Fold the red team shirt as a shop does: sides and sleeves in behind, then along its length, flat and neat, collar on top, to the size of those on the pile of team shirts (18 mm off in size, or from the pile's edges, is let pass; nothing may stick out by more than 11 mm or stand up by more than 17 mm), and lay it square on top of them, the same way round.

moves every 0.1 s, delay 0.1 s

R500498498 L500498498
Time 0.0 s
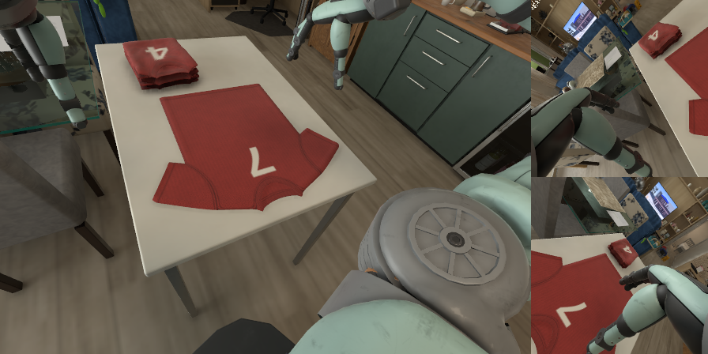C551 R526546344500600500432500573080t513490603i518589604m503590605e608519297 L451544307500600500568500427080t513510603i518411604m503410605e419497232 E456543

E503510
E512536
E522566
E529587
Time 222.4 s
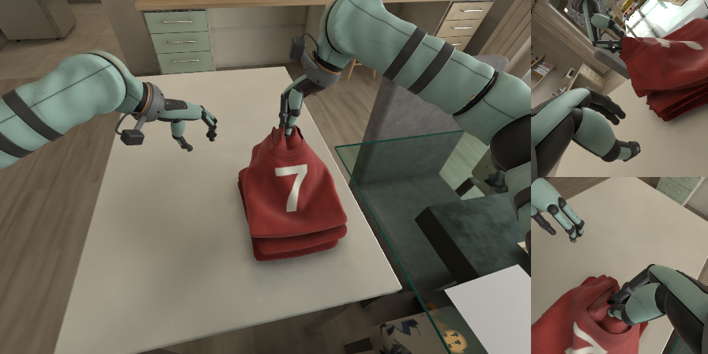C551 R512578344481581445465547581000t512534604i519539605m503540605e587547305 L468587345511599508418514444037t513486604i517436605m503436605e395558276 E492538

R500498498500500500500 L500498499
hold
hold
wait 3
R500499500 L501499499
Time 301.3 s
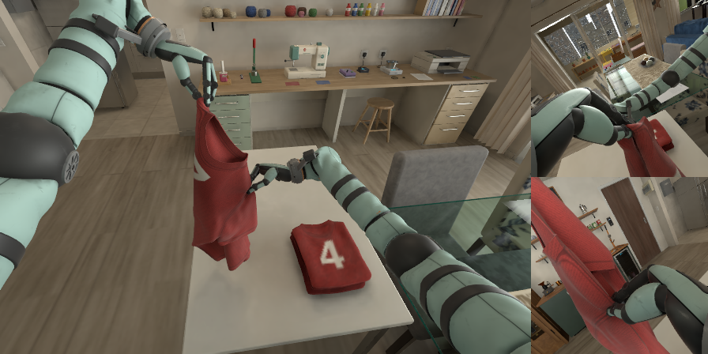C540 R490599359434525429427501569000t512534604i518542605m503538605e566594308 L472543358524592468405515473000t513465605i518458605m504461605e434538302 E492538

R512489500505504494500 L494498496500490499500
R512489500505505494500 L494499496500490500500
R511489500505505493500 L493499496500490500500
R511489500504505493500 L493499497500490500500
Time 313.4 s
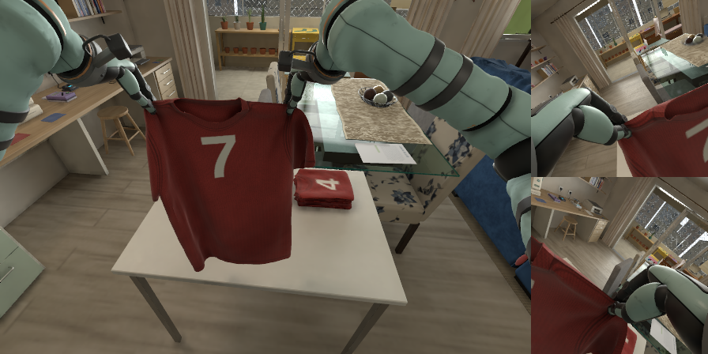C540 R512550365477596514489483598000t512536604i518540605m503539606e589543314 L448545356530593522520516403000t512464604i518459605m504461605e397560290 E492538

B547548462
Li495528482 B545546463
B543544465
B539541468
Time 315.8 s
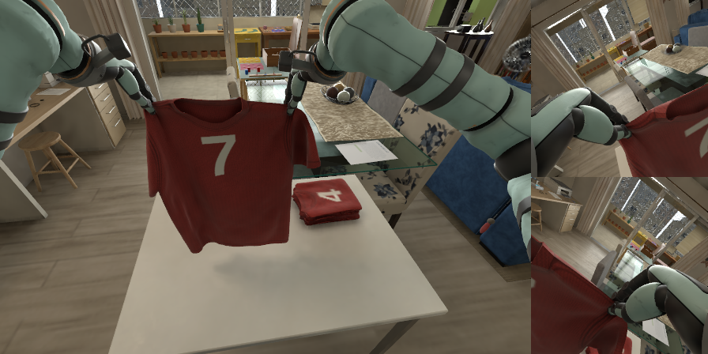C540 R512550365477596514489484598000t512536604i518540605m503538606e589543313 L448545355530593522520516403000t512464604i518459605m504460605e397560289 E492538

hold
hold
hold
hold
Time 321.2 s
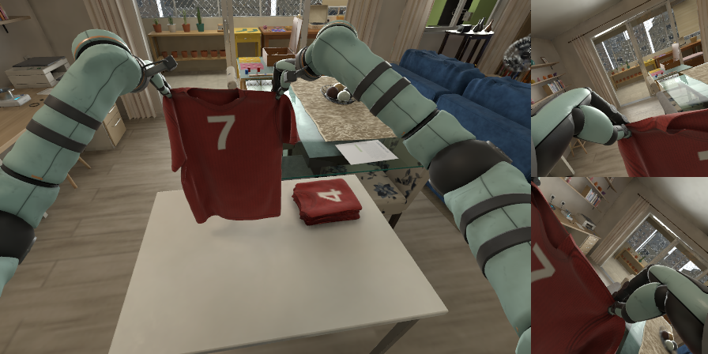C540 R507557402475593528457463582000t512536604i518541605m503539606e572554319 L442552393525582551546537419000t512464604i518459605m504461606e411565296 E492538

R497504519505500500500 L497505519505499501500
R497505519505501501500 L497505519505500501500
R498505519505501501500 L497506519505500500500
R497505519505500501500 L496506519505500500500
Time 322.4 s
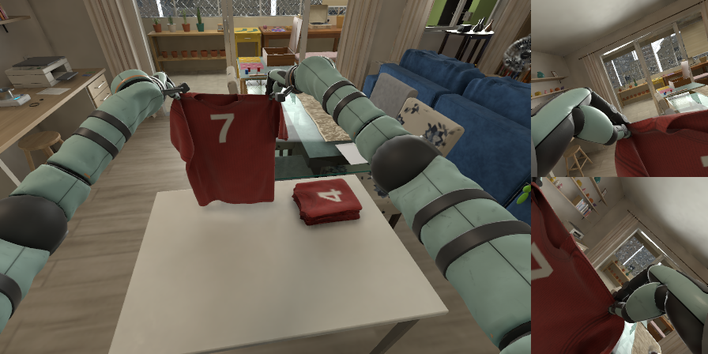C540 R503567424473585544457448574000t512537604i519541605m503540606e551553320 L439563414522572566545552428000t512464604i518460605m504461606e420565299 E492538

R502514492 L501516491
R503518489 L502518488
R502520486 L502520486
R503521484 L502521485
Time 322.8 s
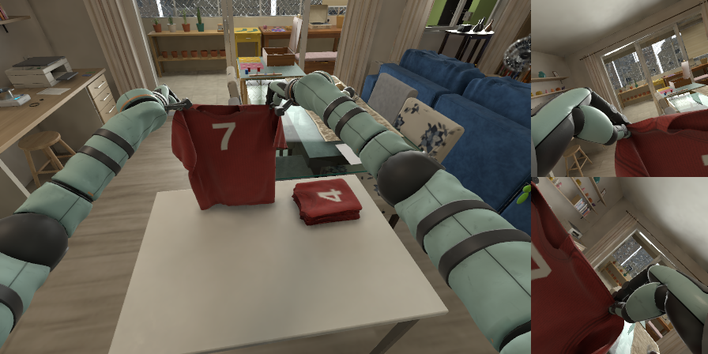C540 R504576422474585546458447573000t512537603i519541605m503540606e559563320 L439572411522571566545553428000t512464604i518460605m504461606e417574296 E492538

R502520483 L502520484e491517491
R502519483 L502519484
R502519483 L502517484
R503517484 L502516485
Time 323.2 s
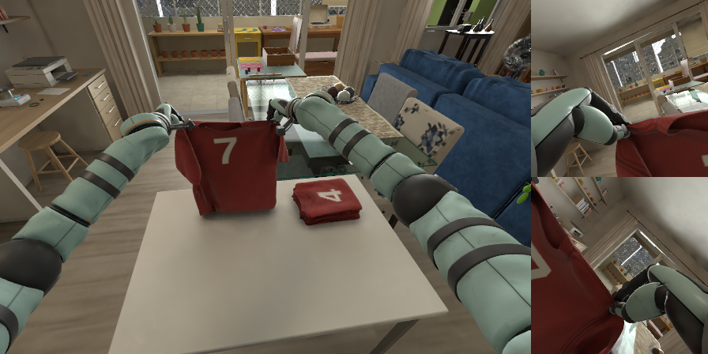C540 R504585416474585546458447573000t512537603i519541605m503540606e567572317 L440581405522571567545553428000t512464604i518460605m504461605e413583291 E492538

R503516485501499501500 L502516485501501500500
R502516484 L503515484
R502515483 L503514483501500500500
R502514483 L502514483
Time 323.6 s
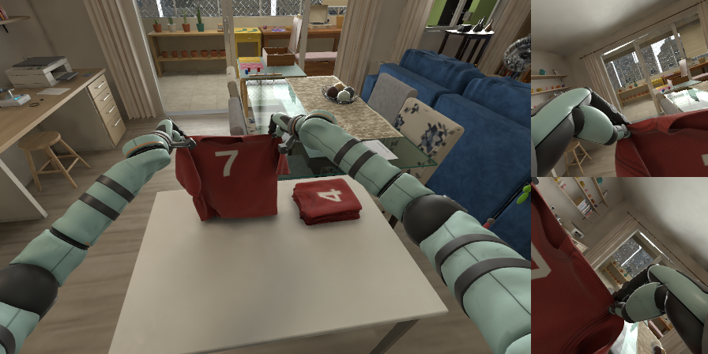C540 R505592410472584547458446573000t512537603i519541605m503540606e571578314 L441588399522571567545554428000t512464604i518460605m504461605e411588287 E492538

R502514483 L502514483
R502514482501500500500 L502513483
R503514482 L503513482501500500500
R503514482 L503514482e496512487
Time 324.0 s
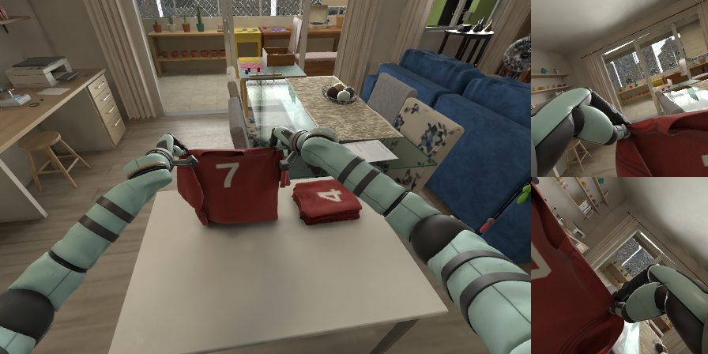C540 R506600402472583548458445572000t512537603i519541605m503540606e577588309 L442595391522570568545554429000t512464604i518460605m504461605e409598280 E492538

R503513482501500500500 L503514482
R502513482 L502513482
R502514482 L502513482501500500500
R502514483 L502514483
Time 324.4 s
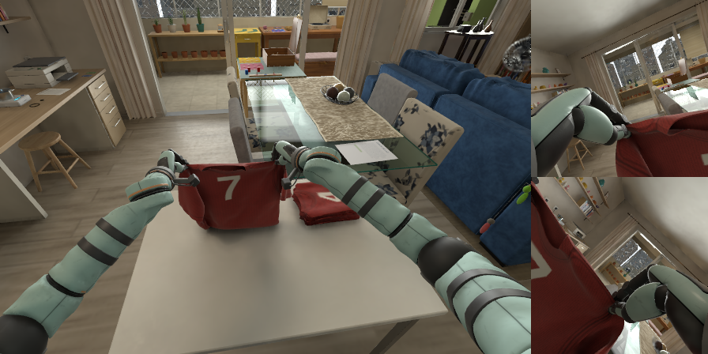C540 R507607395473583549458444572000t512537603i519541605m503540606e580596303 L443602384522570568545555430000t512464604i518460605m504461605e408604274 E492538

R503514483501500500500 L502514483
R502513483 L502514483501501500500
R502513482e507511488 L503514483
R502514482 L503513483501500500500
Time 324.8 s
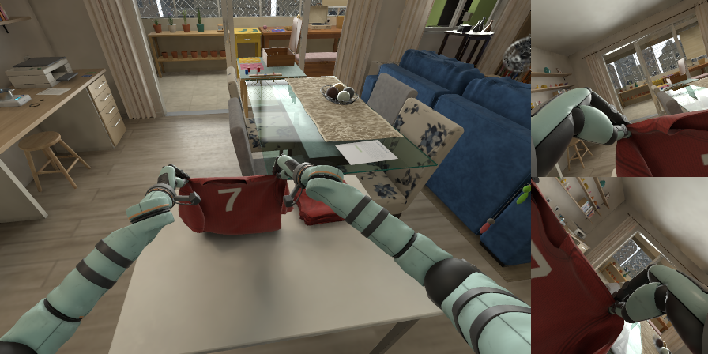C540 R508613388473583549458444571000t512537603i519541605m503540606e583602297 L444609377522569569545556430000t512464604i518460605m504461605e407609267 E492538

R502515483501500500500 L502513483
R503514483 L502514483501500500500e499509485
R502514483 L502514483e499508485
R502514483501499500500 L502514482501500500500e500509485
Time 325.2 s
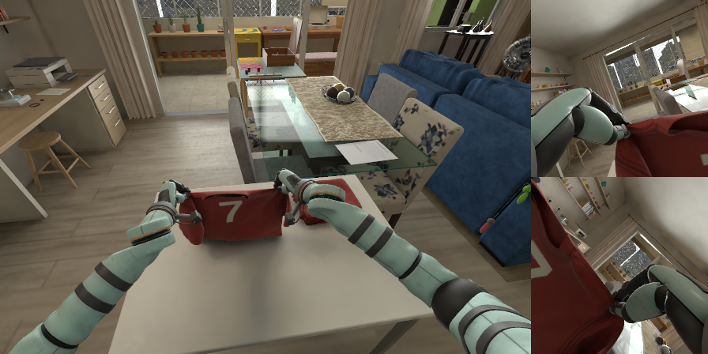C540 R510620381473582550458443571000t512537603i519541605m503540606e584608291 L445616370522568570545557431000t512464604i518460605m504461605e407614260 E492538

R503514483 L503514482
R503514483501500500500 L503513483501500500500
R502513484 L503512484
R502512485 L502512485
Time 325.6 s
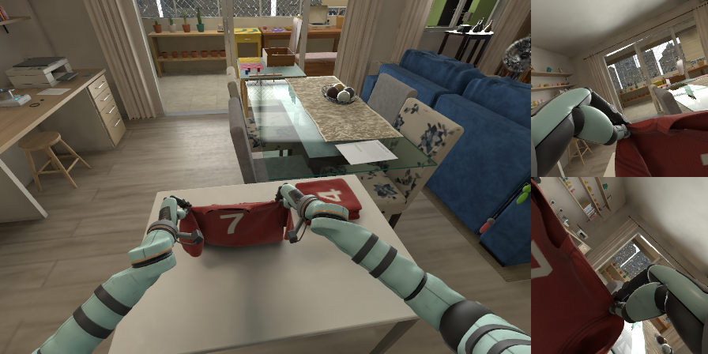C540 R511626375472581551458442570000t512537603i519541605m503540606e585612285 L446621364522568570545557431000t512464604i518460605m504461605e408617254 E492538

R502510487 L501510487501500500500
R502508489501500500500 L501508489
R501505492 L501505492
R501502495 L501503495
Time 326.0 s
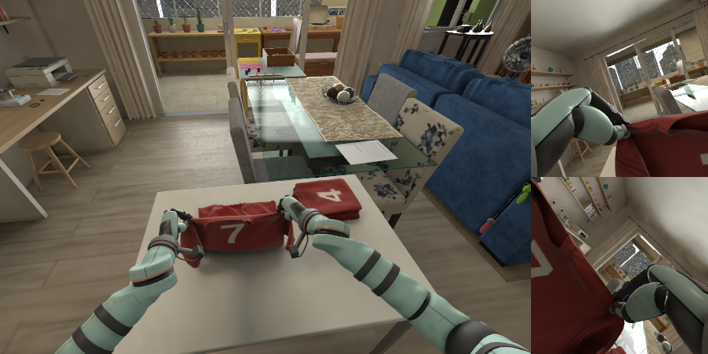C540 R511631369472581552458441569000t512537603i519541605m503540606e586616279 L447627358522567571545558432000t512464604i518460605m504461605e409620248 E492538

R501501497 L500501497
hold
hold
hold
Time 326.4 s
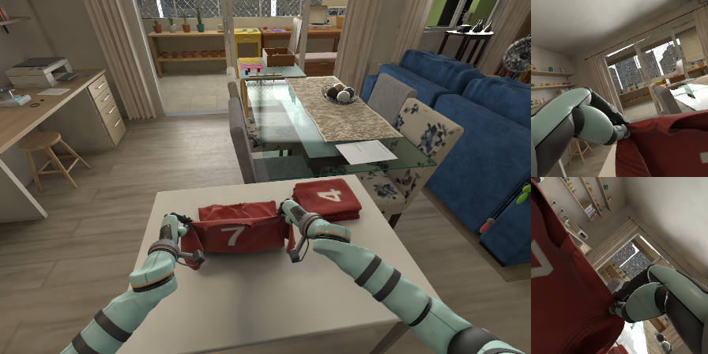C540 R512632368472581552458441569000t512537603i519541605m503540606e586616278 L447628357522567571545558432000t512464604i518460605m504461605e409621247 E492538

hold
hold
L500498500
hold
R501498500
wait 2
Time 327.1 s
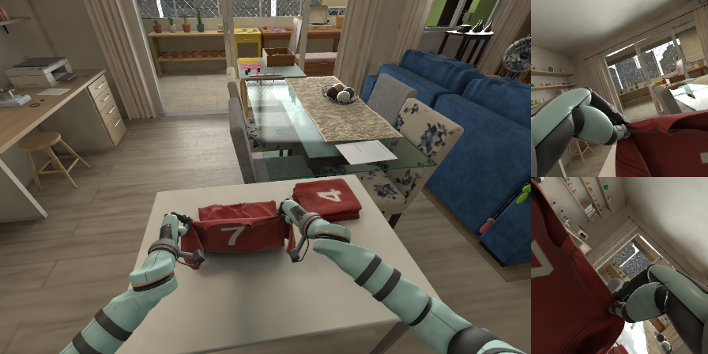C540 R512632368472581552458441569000t512537603i519541605m503540606e586616278 L447628357522567571545558432000t512464604i518460605m504461605e409621247 E492538

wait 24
E501502
E510519
E522543
E530561
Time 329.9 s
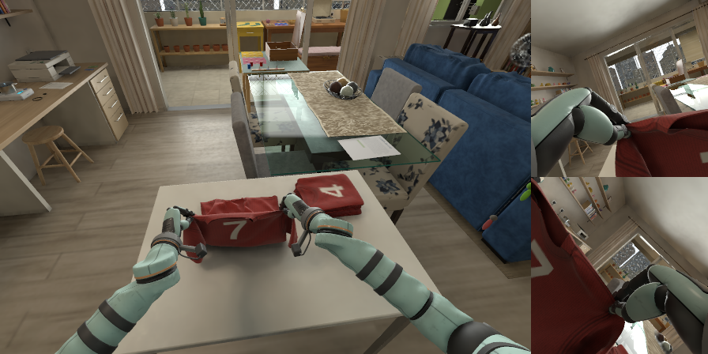C542 R515631368473581552460441570000t512537603i519541605m503540606e587615277 L450627359523567571543558431000t512464604i518460605m504461605e409620250 E493540

E529559
hold
hold
hold
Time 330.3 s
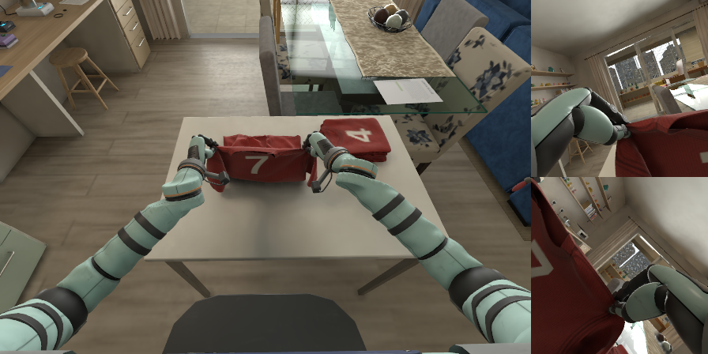C555 R530627369479581555468441574000t512537603i519541605m503540606e592611269 L465622366531567568535558426000t512464604i518460605m504461605e412615263 E500554

hold
hold
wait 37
B497500500
B486500501
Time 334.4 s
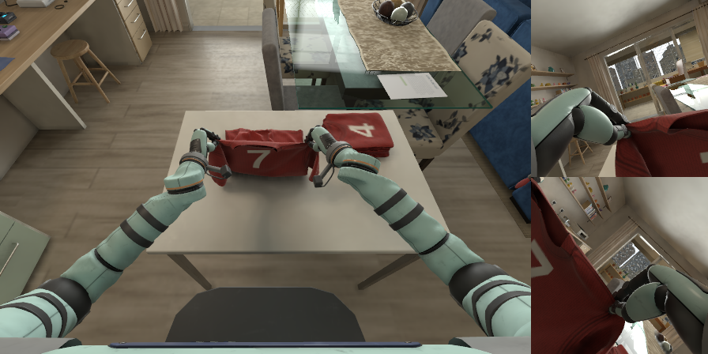C555 R531627369480581555468441574000t512537603i519541605m503540606e592611269 L465622367531567567535558426000t512464604i518460605m504461605e412615263 E500554

R500498497 B471500501
B458500502
B450500502
B447500502
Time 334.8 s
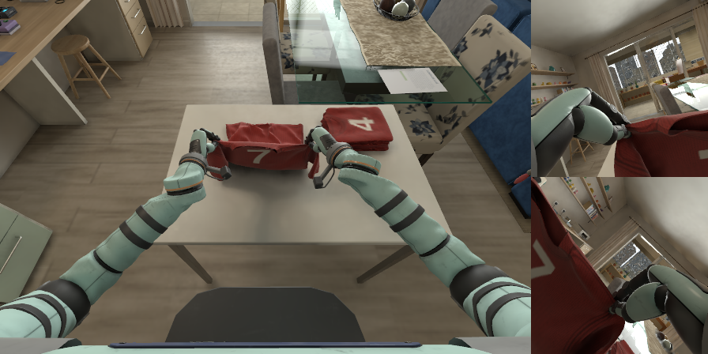C556 R531627367480581555468442575000t512537603i519541605m503540606e592611263 L465623365531567567535558426000t512464604i518460605m504461605e412615256 E500554

B450500502
B460500502
B474500501
hold
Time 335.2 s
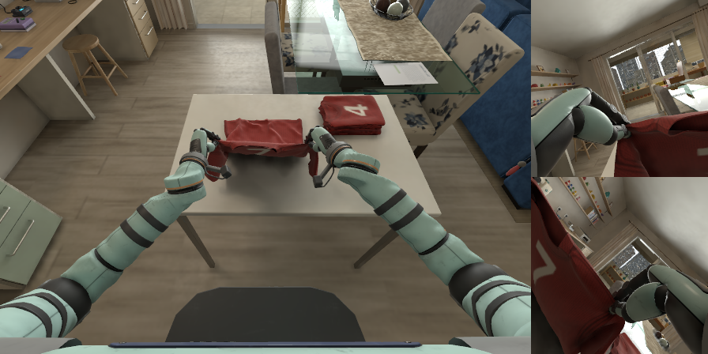C555 R531626370480580556468441574000t512538603i519541605m503540606e592611272 L465621368531566568535559427000t512464604i518460605m504461605e412615266 E500554

hold
hold
hold
hold
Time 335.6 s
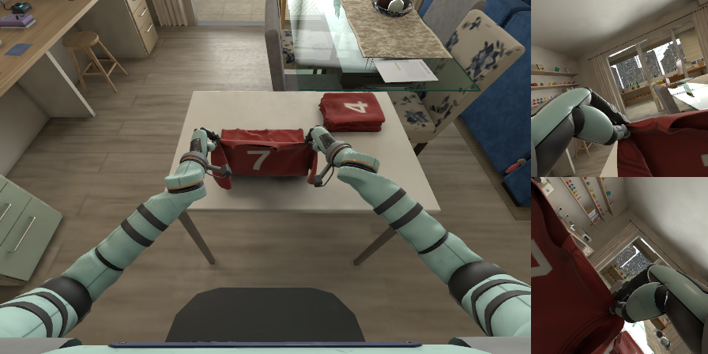C556 R531627369480581555468442575000t512538603i519541605m503540606e592611268 L465623367531567567535558426000t512464604i518460605m504461605e412615262 E500554

hold
hold
hold
hold
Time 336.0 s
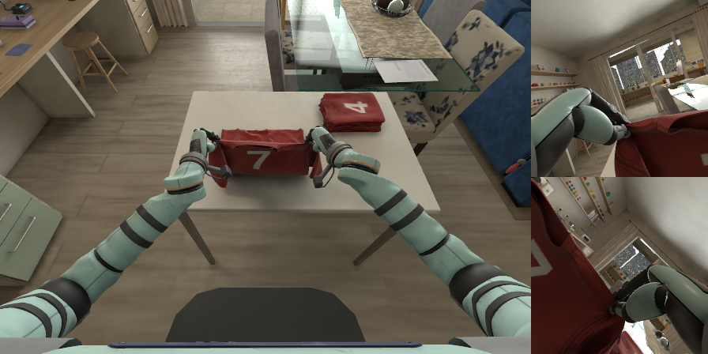C555 R531627369480581555468441574000t512538603i519541605m503540606e592611270 L465622367531567568535558426000t512464604i518460605m504461605e412615264 E500554

hold
hold
hold
hold
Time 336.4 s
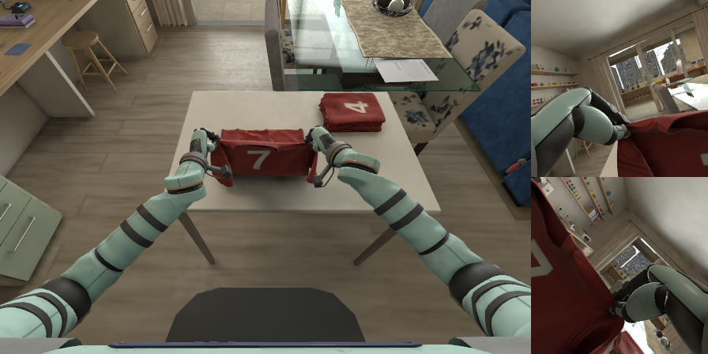C555 R531627368480581555468441574000t512538603i519541605m503540606e592611269 L465622367531567567535558426000t512464604i518460605m504461605e412615263 E500554

hold
hold
hold
hold
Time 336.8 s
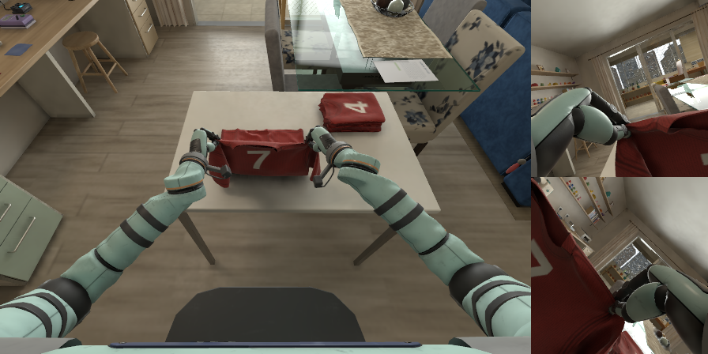C555 R531627369480581555468441574000t512538603i519541605m503540606e592611269 L465622367531567567535558426000t512464604i518460605m504461605e412615263 E500554

hold
hold
hold
hold
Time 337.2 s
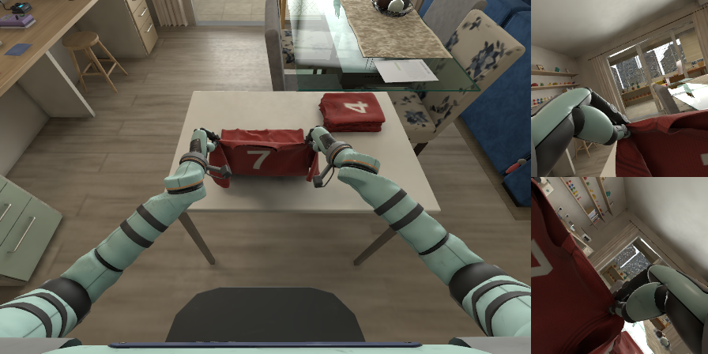C555 R531627369480581555468441574000t512538603i519541605m503540606e592611269 L465622367531567567535558426000t512464604i518460605m504461605e412615263 E500554

hold
hold
Ri495471481
hold
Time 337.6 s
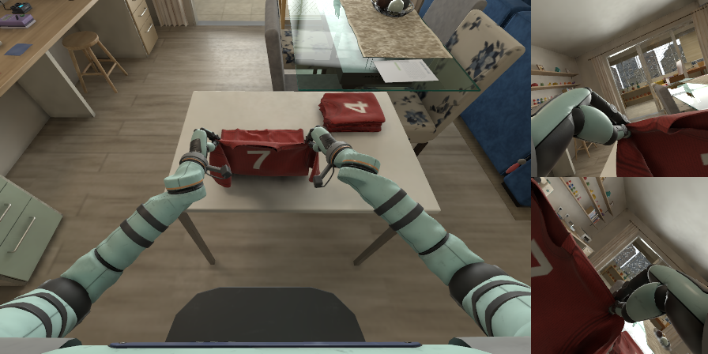C555 R531627369480581555468441574000t512538603i519541605m503540606e592611269 L465622367531567567535558426000t512464604i518460605m504461605e412615263 E500554

hold
hold
hold
hold
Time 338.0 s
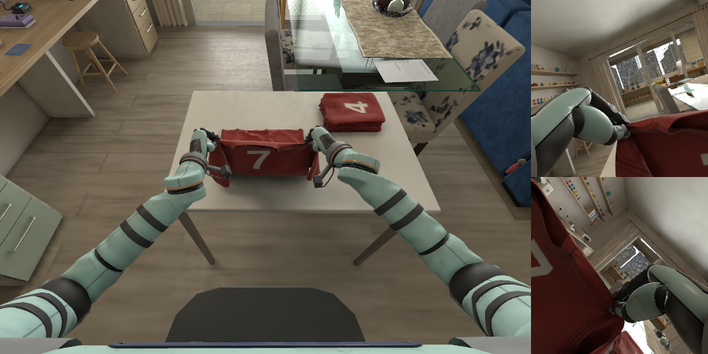C555 R531627369480581555468441574000t512538603i519541605m503540606e592611269 L465622367531567567535558426000t512464604i518460605m504461605e412615263 E500554

hold
hold
hold
hold
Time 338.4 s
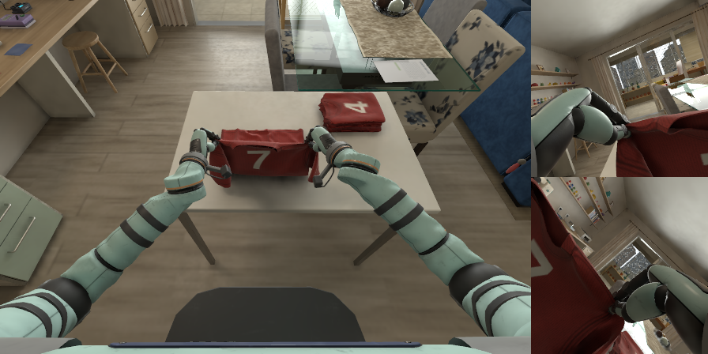C555 R531627369480581555468441574000t512538603i519541605m503540606e592611269 L465622367531567567535558426000t512464604i518460605m504461605e412615263 E500554

hold
hold
hold
hold
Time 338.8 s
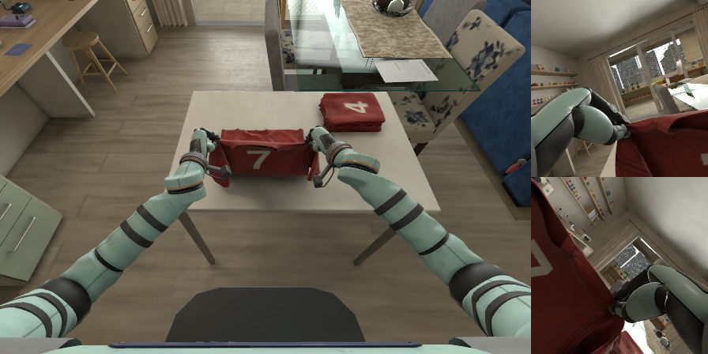C555 R531627369480581555468441574000t512538603i519541605m503540606e592611269 L465622367531567567535558426000t512464604i518460605m504461605e412615263 E500554

hold
hold
hold
hold
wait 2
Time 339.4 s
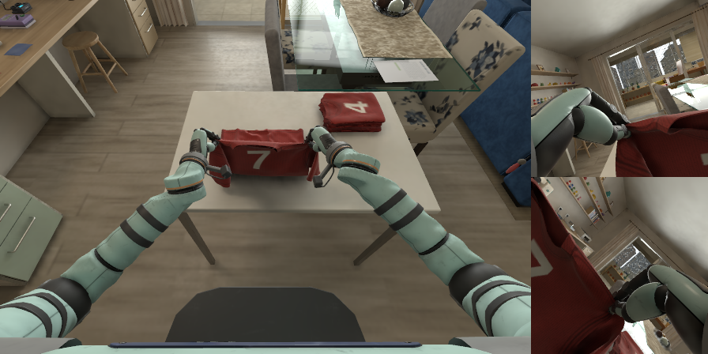C555 R531627369480581555468441574000t512538603i519541605m503540606e592611269 L465622367531567567535558426000t512464604i518460605m504461605e412615263 E500554

hold
Li495528482
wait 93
R500498498 L500498498
R500499497500499499500 L500498497500502501500
R500499496500498498500 L500499496500503502500
R500499496501497498500 L499499495501503503500
R500499494501496497500 L499499494501505504500
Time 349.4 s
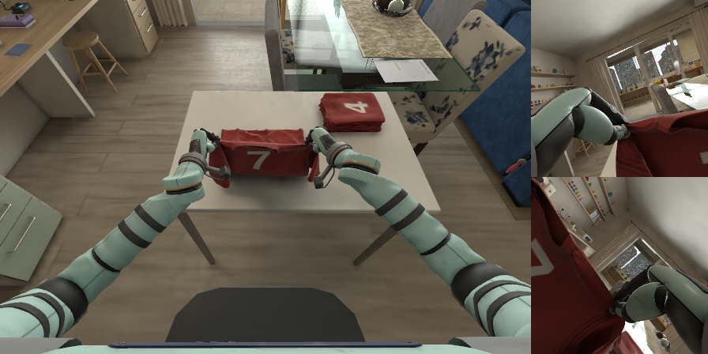C555 R531627368480581555466442574000t512537603i519541605m503540607e593610269 L465622366532568567532558426000t512464604i518460605m504461605e411615263 E500554

R500499493500496496500 L500500494500506504500
R500499493500495496500 L500500493500506505500
R500500492501495496500 L499499493501507505500
R500500492501495496500 L500499493501507505500
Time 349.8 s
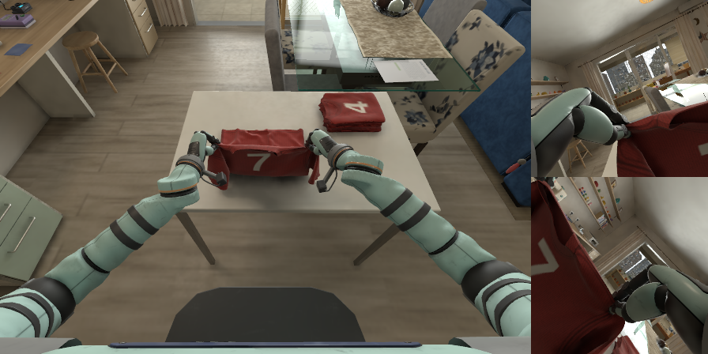C555 R531627365481582554457443571000t512537603i519541605m503540607e598608269 L465623363532570564521561424000t512464604i518460605m504461605e405612263 E500554

R500499492500495496500 L500499492500507505500
R500499492500495496500 L500499492500507506500
R500500492500495496500 L499499492501507506500
R500500492500495496500 L500500492501507505500
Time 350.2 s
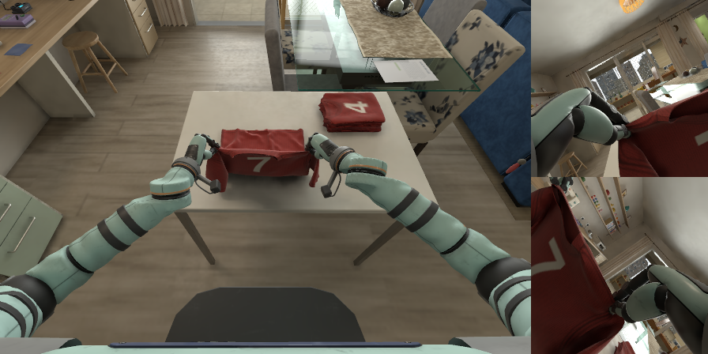C555 R531628362482583553450446567000t512538603i519541605m503540607e601605270 L465623361533572562509563422000t512464604i518460605m504461605e400609263 E500554

R500499492501495496500 L500500493500507505500
R500499493501494496500 L500499493500507505500
R500500493500494496500 L500499492501507505500
R500500492500495496500 L500499492501507505500
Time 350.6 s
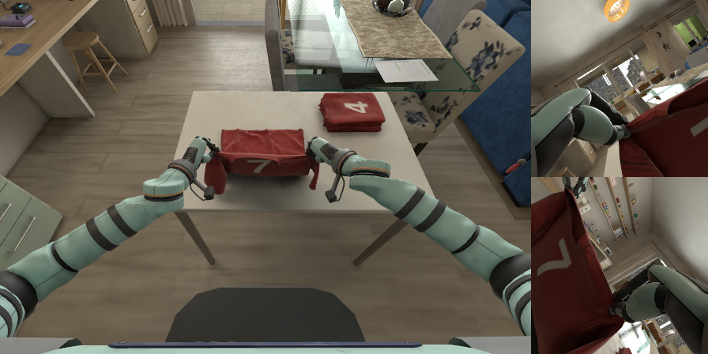C555 R531628359483583553442448563000t512538603i519541605m503540607e605601271 L465624358533574559496563423000t512464604i518460605m504461605e395605264 E500554

R500499492501495496500 L499500492500507506500
R500499492501495496500 L499500493500507505500
R500500493500495496500 L500499493500506505500
R500499494500496497500 L500499494500505504500e491488506
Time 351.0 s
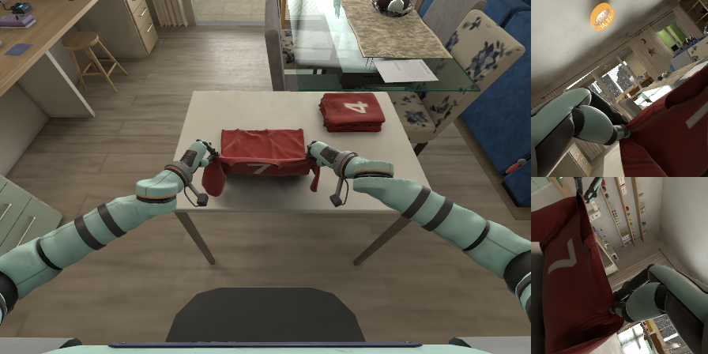C555 R531629356484584552434452557000t512538603i519541605m503540607e609597272 L465625354533576556482563424000t512464604i518460605m504461605e390599265 E500554

R500499495500497498500 L500499495500504503500
R500499496500498498500 L500499496500503502500
L499498497500502502500
R500499498500499499500
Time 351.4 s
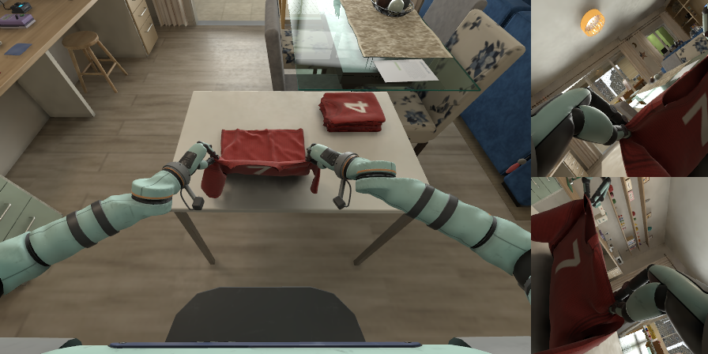C555 R531629354485584552430454554000t512538603i519542605m503540607e610595273 L465625352533578554475562426000t512464604i518460605m504461606e387596266 E500554

L500499499500501500500
hold
L500498499
hold
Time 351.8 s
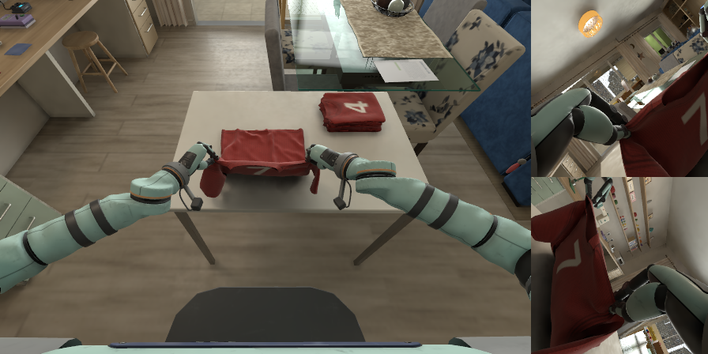C555 R531629354485584552429455554000t512538603i519542605m503540607e610595273 L465625352533578553474562426000t512464604i518460605m504461606e387596266 E500554

hold
hold
hold
hold
R500498499
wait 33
Rt507535475
hold
hold
hold
hold
hold
hold
hold
hold
hold
hold
hold
hold
hold
hold
hold
hold
hold
hold
hold
hold
hold
hold
hold
hold
hold
B501500500
B509500500
B523500500
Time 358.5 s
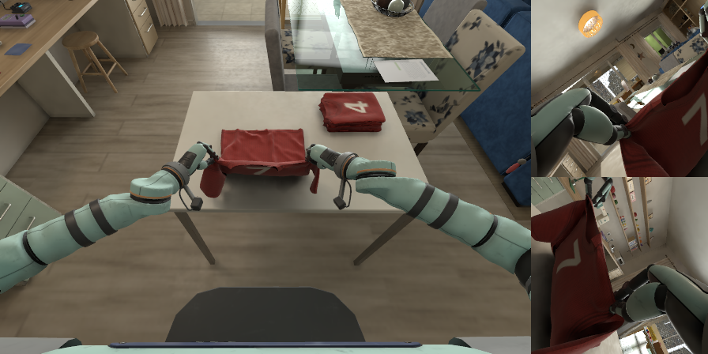C555 R531629354485584552429455554000t512539603i519542605m503541607e610595275 L465624353533578554474562426000t512464604i518460605m504461606e387595268 E500554

B536500500
B543500500
B541500500
B531500500
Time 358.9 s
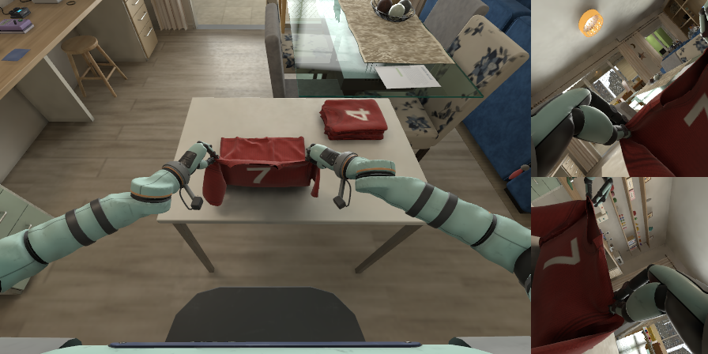C555 R531629355485584552429455554000t512539603i519542605m503541607e610595275 L465624353533578554475562426000t512464604i518460605m504461606e387596268 E500554

B516500500
L500493487502500500500
hold
hold
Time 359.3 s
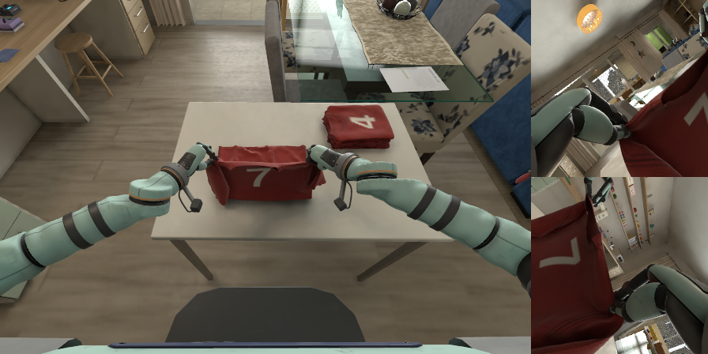C556 R531629352485585551429455554000t512539603i519542605m503541607e611595269 L465625350533578553475562426000t512464604i518460605m504461606e387595262 E500554

hold
L500502508
hold
hold
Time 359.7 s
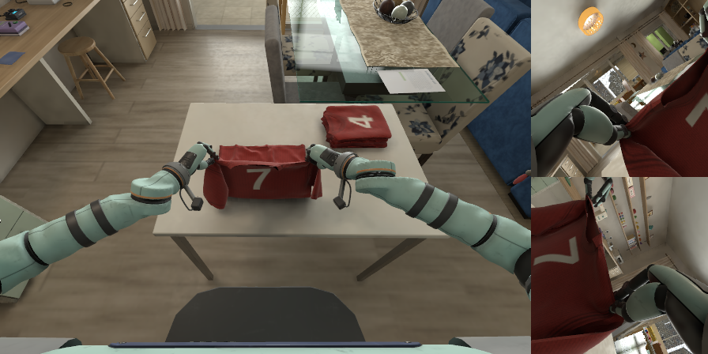C555 R530629355485584552429455554000t512539603i519542605m503541607e610595274 L465625353533578554475562426000t512464604i518460605m504461606e388596267 E500554

hold
hold
R500498498
hold
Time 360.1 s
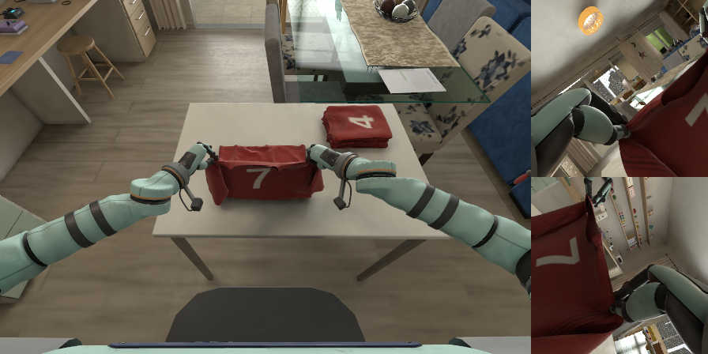C555 R530629354485584552429455554000t512539603i519542605m503541607e610595273 L465624352533578554475562426000t512464604i518460605m504461606e387596266 E500554

hold
hold
hold
hold
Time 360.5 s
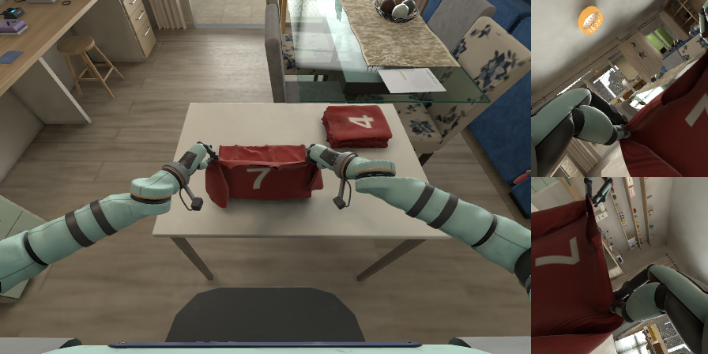C555 R530629354485584551429455554000t512539603i519542605m503541607e610595273 L465625352533578554475562426000t512464604i518460605m504461606e387596266 E500554

hold
hold
hold
hold
